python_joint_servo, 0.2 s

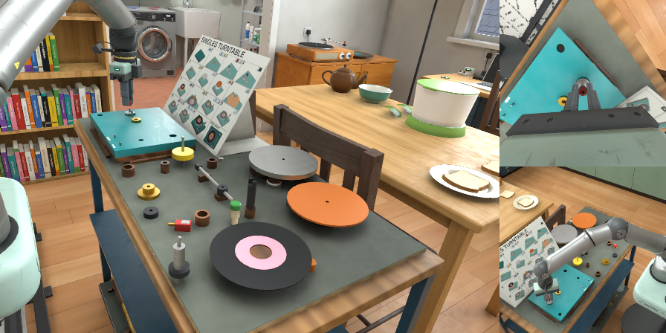R joints -44 50 15 66 -12 66 99, 446 514 897, 0 0 -100, 64 77 0, 15. Torso joints 469. Base. Camera 155 -609 1249, 51 74 -44, 85 -53 8
arm.servo_j([-0.763, 0.874, 0.260, 1.148, -0.214, 1.145, 1.720])
arm.gripper.move(0.015)
torso.move(0.469)
base.move(0.000, 0.000, 0.000)

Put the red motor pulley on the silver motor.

arm.servo_j([-0.764, 0.882, 0.257, 1.155, -0.215, 1.130, 1.721])
arm.gripper.move(0.000)
